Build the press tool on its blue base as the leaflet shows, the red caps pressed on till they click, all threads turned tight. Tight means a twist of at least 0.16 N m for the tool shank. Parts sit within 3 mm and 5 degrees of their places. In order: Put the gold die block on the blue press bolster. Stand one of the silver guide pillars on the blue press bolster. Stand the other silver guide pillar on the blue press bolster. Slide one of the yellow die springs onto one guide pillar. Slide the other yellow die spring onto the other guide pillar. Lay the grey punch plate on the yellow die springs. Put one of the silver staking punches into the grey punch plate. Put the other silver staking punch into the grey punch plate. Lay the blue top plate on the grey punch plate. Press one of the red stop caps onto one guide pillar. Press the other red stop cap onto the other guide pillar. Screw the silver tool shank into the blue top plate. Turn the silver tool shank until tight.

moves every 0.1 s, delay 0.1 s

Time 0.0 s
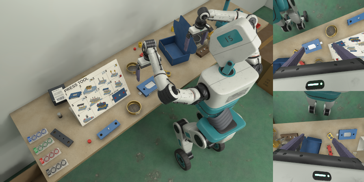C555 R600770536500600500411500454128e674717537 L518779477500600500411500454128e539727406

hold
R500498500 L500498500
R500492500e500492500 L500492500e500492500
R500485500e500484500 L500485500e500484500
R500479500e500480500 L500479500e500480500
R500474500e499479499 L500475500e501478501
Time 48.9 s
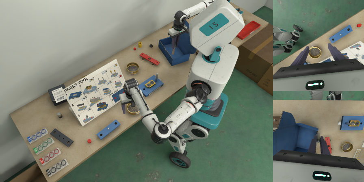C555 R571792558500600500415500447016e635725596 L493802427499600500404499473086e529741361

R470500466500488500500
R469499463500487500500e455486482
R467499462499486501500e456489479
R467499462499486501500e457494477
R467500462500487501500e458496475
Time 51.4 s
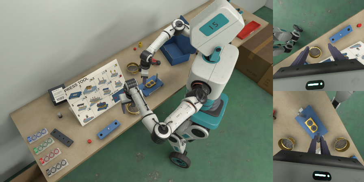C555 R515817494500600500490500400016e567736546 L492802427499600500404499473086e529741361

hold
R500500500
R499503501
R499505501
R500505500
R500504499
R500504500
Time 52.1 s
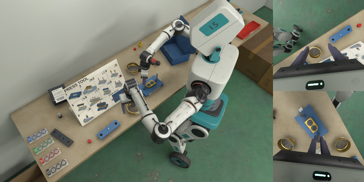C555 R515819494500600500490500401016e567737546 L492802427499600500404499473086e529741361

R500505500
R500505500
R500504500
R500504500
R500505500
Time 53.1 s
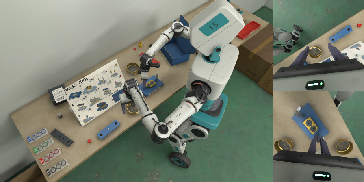C555 R515824494500600500490500400016e566740545 L492802427499600500404499473086e529741361

hold
hold
R500500500500500500516
hold
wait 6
R500486500
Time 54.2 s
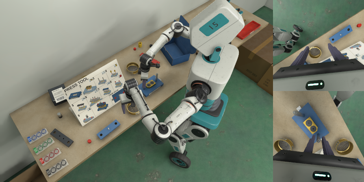C555 R515824494500600500490500400032e566740545 L493802427499600500404499473086e529741361

R500471500
R500460501500501500500
R500456504500502500503
R500464520500505500500
R499477538500507501504
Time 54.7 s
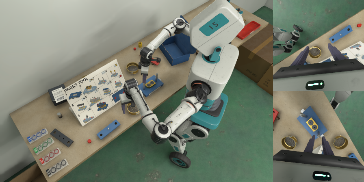C555 R515808495500600500489500401032e568732547 L492802427499600500404499473086e529741361

R499489548500507501500
R499496551500507500500e516495529
R499500552501507500500
R498501553501507501503
R499501553501507501500
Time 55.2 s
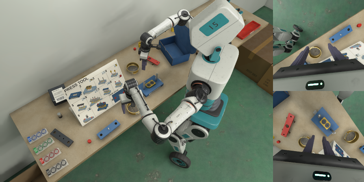C555 R514802523498600501474500403039e579728565 L492802427499600500404499473086e529741361

R499500553501507500500
R498500552501507500500
R498500552501507501503
R499500553501507501500
R500501553500507501500
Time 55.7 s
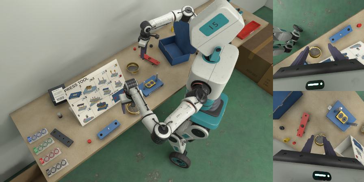C555 R513802552497600502461500408042e587731576 L492802427499600500404499473086e529741361

R501501552500507501500e512502512
R503500552501507501504
R506499551501508501500
R510500551501508501500
R513500551501507501500
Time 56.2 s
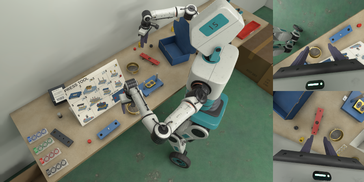C555 R516802581495600502448500414046e595733583 L492802427499600500404499473086e529741361

R516500549501507501500
R521500547501508501500
R525500546502508501503
R528500545502507501500
R530500542501507500500e524498511
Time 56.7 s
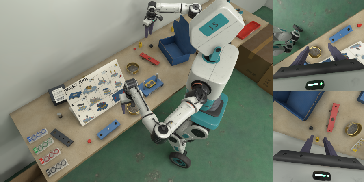C555 R525802605494600504438500422046e604735589 L492802427499600500404499473086e529741361

R533500540501507500500
R535500538501507501500
R537500537501507500500
R537500537501507500500
R537500537501507500500
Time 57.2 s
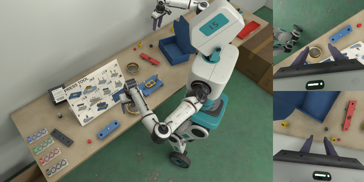C555 R544802628494600507428500431049e619735596 L493802427499600500404499473086e529741361

R537500537501507500503
R536500537501507501500
R536500537501507501500
R537500537501507500500
R537502537501507500500
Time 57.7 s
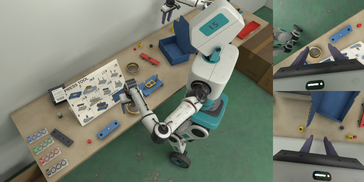C555 R565802648493599509419500441051e631738598 L493802427499600500404499473086e529741361

R536507537501508500500
R534514535501509500500
R525528526501508500500
R515540515502506500500e502513502
R507544507502504500500
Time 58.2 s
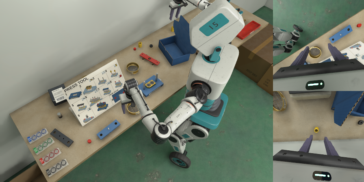C555 R583809667494599510411500454052e632742599 L493802427499600500404499473086e529741361

R502540502501503501500
R499531500
R499521500
R499510500
hold
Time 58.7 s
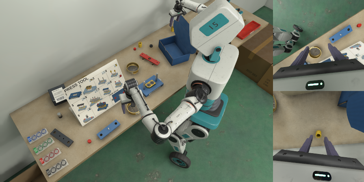C555 R585829668494599512409500458052e632750600 L492802427499600500404499473086e529741361

hold
hold
hold
R501506500500501499492
R502513500500501499491
R501517500
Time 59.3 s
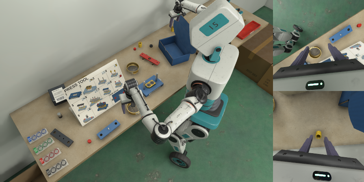C555 R585832668495599512409500459052e631751600 L492802427499600500404499473086e529741361

R501517500
R500514500
R500510500
R500506499
hold
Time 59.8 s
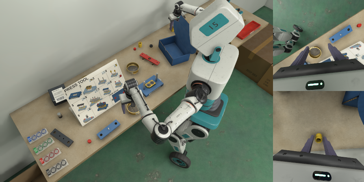C555 R586838668495599512409501459043e630754599 L492802427499600500404499473086e529741361

hold
R500500500500500500460
R500500500500500500460
R500500500500500500460
hold
R500500500500500500490
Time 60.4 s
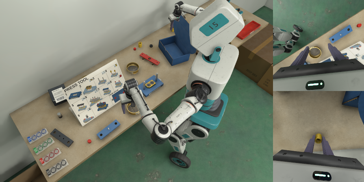C555 R586839668495599512409500459030e630754599 L493802427499600500404499473086e529741361

R500500500500500500490
R500500500500500500490
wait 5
R500487500
R500472500
R500459500
R500453500
R500450500
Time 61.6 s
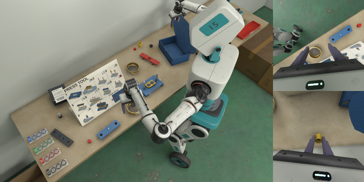C555 R586825668495599513409500459029e634747600 L493802427499600500404499473086e529741361

R500449500
R500449500
R500449499
R498449496
R495451491e494476495
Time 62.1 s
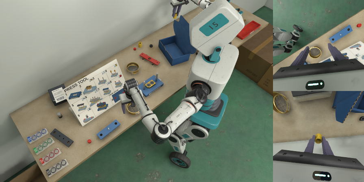C555 R586797668495599512409500459029e632736598 L492802427499600500404499473086e529741361

R489457482
R483465472
R478478464
R475489458
R474496456
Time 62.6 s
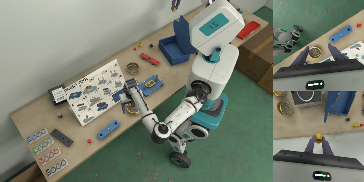C555 R577778654495599513409501459029e636729597 L493802427499600500404499473086e529741361

R474499455
R474500455
R473500455e496494497
R473501455
R474501455
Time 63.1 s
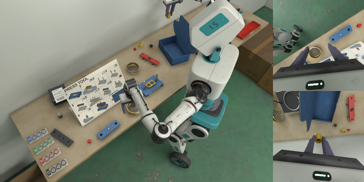C555 R562777629495599513409501459029e634726596 L493802427499600500404499473086e529741361

R476502454
R477503453
R479504453e487492495
R481505453
R484506452
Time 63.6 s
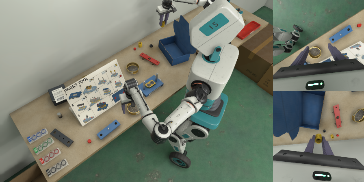C555 R551779606495599513409501459029e628724594 L492802427499600500404499473086e529741361

R486508451
R488509451499499501500
R490510451
R492511451e482493491
R494512450
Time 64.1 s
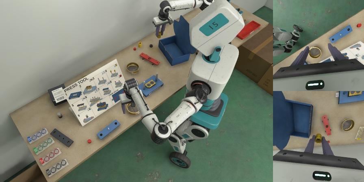C555 R543784576494599513409500458029e617720590 L493802427499600500404499473086e529741361

R496513450
R497515451
R497515451
R497514451e474495483
R498514451e473494480
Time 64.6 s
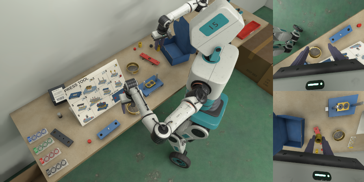C555 R540792548494599513409500458029e603718583 L492802427499600500404499473086e529741361

R498514451
R498514451
R497514452
R497515456
R498516464
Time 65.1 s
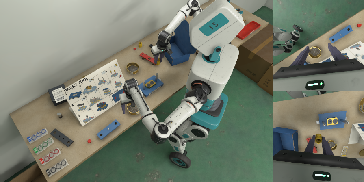C555 R539799524494599513409500458029e590718572 L492802427499600500404499473086e529741361

R499515480
R499513493
R500509499
R500504500
R500501500
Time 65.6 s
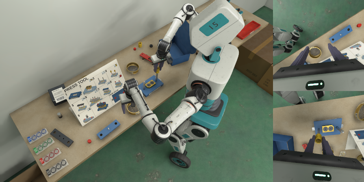C555 R538807514494599512409500458029e583721566 L492802427499600500404499473086e529741361

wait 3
R500500500
hold
hold
R501501500e500497498
R501503500
R501503500
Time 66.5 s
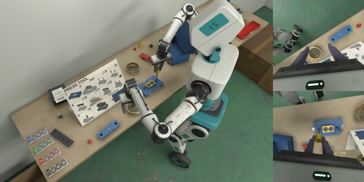C555 R538808514494599512409500458029e583720566 L492802427499600500404499473086e529741361

R500504499
R500505499
R500507500
R500508500
R500508500
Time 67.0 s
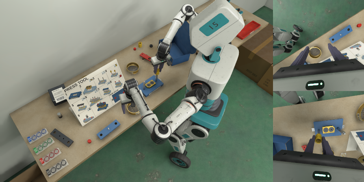C555 R539811514494599512409500458029e582722565 L493802427499600500404499473086e529741361

R500507500
R500508500
R501510500
R500513500
R500517500
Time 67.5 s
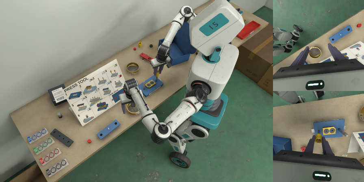C555 R539816514494599512409500458029e581724565 L492802427499600500404499473086e529741361

R500520500
R500522500
R500522500
R500519500
R500516500
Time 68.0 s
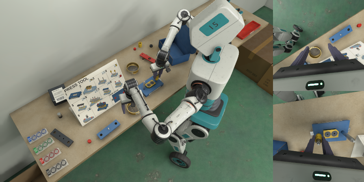C555 R539829514494599512409500458029e577731564 L492802427499600500404499473086e529741361

R500512500
R500507500
R500503500
R500501500
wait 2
R500501500500500500516
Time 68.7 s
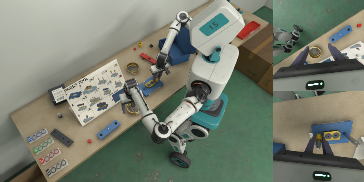C555 R539832514494599512409500458029e577733564 L493802427499600500404499473086e529741361

hold
hold
hold
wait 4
R500487500e502489498
R500473500
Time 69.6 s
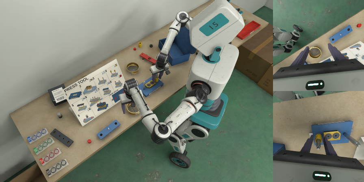C555 R539833514494599512409500458045e576733564 L493802427499600500404499473086e529741361

R500461500
R499457504
R494468520501500500500
R489484536502500500503
R486495546502500500500
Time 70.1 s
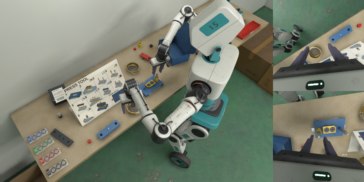C555 R538814517494599513409500458045e582723567 L493802426499600500404499473086e529741361

R485501549502500501505
R486503549
R486503549502500501504
R485503550
R485503549502501501500e510504510
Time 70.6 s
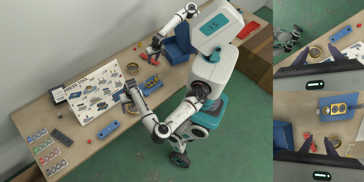C555 R530814544493598516409500458052e591726578 L493802427499600500404499473086e529741361

R485503549
R485502548502500501503
R486503549503500501500
R485503549
R485503549502500501500
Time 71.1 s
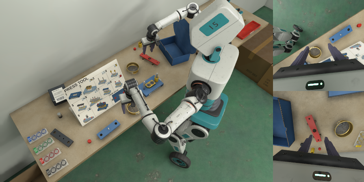C555 R521815574492598519409500459055e596732584 L493802427499600500404499473086e529741361

R485502549502500501503
R485502548502500501500
R485502548502500502500
R485503549503500502500
R486505546
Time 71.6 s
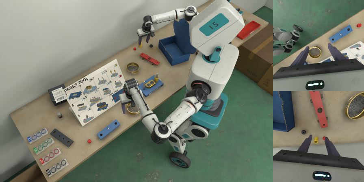C555 R514817599491597521409500459058e594737584 L492802427499600500404499473086e529741361

R488514534502500501500
R492523520
R496523508
R498518502
R499510500
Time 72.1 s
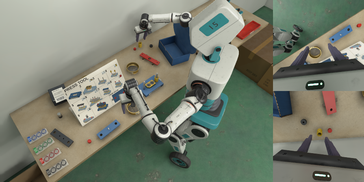C555 R509826615490597523409500459058e587748579 L492802427499600500404499473086e529741361

hold
hold
hold
hold
R498507499501500500493
R497514499501500500492
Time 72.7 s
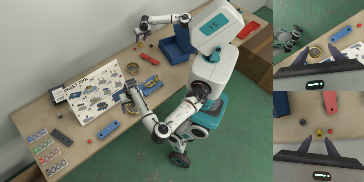C555 R509828615489597524409500459058e587748579 L492802427499600500404499473086e529741361

R498518499500500500500
R499518501
R499515500
R500512500
R500506500
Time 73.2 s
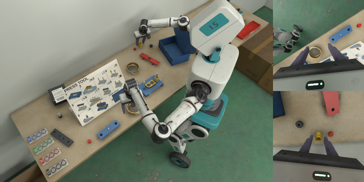C555 R508837615489597524409500459050e585753577 L493802427499600500404499473086e529741361

hold
hold
R500500500500500500460
R500500501500500500460
R500500500500500500460
R500500500500500500460
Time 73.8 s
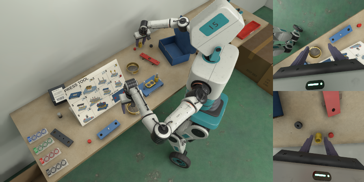C555 R508838615489596524409500459032e585754577 L493802427499600500404499473086e529741361

R500500500500500500490
R500500500500500500490
R500500500500500500490
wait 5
R500487500
R500472500
R500460499500499500500
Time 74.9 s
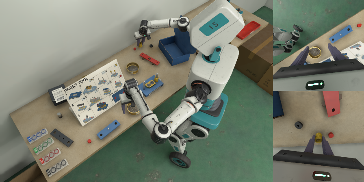C555 R508836615489596524409500459030e585753577 L492802427499600500404499473086e529741361

R500455495500498500500
R501458482500497500500e509470506
R502466467499497500500e510471505
R503478457500497499500e508477502
R503487451500497499500e504482499
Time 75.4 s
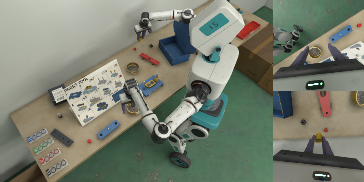C555 R508815607488596524411500455030e590738581 L493802427499600500404499473086e529741361

R503493450499497500500e502485498
R503494449499497500500
R503495448499497500500
R503496448499497499500
R503495449500497499500
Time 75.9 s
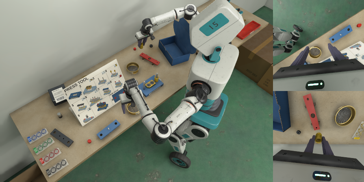C555 R510810579486596523413500450030e591730579 L493802427499600500404499473086e529741361

R503495449500497500500
R503495449499497500500
R503495449499497500500
R503496449500497500500
R503495449500497500500e485491477
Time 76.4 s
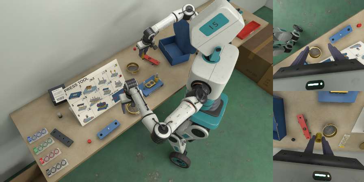C555 R512807548485596522417500445030e583725570 L493802427499600500404499473086e529741361

R503495449499497500500e485491475
R503495449499497500500
R503495449
R502495449500497500500
R502495449500497500500
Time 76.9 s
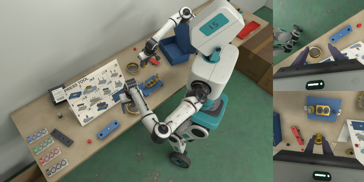C555 R513804522484596521419500441030e577722558 L493802427499600500404499473086e529741361

R503495450500497500500
R503497454499497500500
R502501462499498500500
R501507477
R500511492500499501500
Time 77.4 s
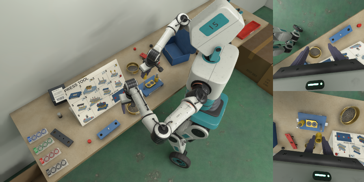C555 R514803495484597520422500437030e569723539 L493802427499600500404499473086e529741361

R500509499
R501505500
hold
hold
hold
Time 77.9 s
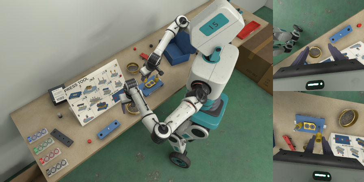C555 R514807494483596520423500436030e569724540 L492802427499600500404499473086e529741361

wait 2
R499501500
R499503500
R500503500
R500503501
R500505501
R500507500
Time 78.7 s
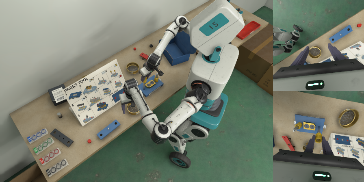C555 R514809494483596520423500436030e569725540 L493802427499600500404499473086e529741361

R500508500
R500508500
R500508499
R500508500
R500510500
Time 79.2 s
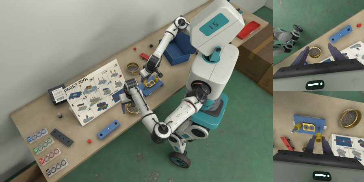C555 R514813494483596520423500436030e568727539 L492802427499600500404499473086e529741361

R500513500
R500517500
R500520500
R500521500
R500522500e497509496
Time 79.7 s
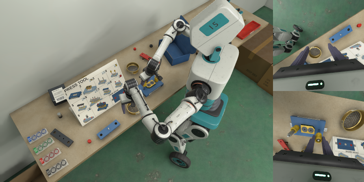C555 R514822495483596521423500436030e566732538 L492802427499600500404499473086e529741361

R500519500500500500500
R500516499
R500512500
R500508500
hold
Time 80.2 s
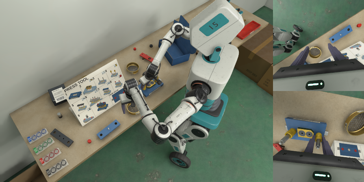C555 R514831494483596521423500436030e565736537 L492802427499600500404499473086e529741361

hold
R500501500500500500516
hold
hold
hold
hold
